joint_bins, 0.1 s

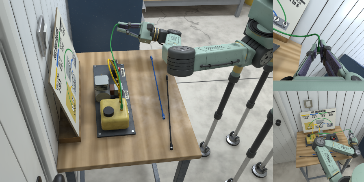R joints -3 99 110 130 11 -98 35, 628 -426 131, 86 -50 13, -48 -67 57, 9. Torso joints 591. Base. Camera 1091 602 845, -34 -62 -70, -90 44 5

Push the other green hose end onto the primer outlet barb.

128 131 127 128 122 127 135 0 128 128 128 128
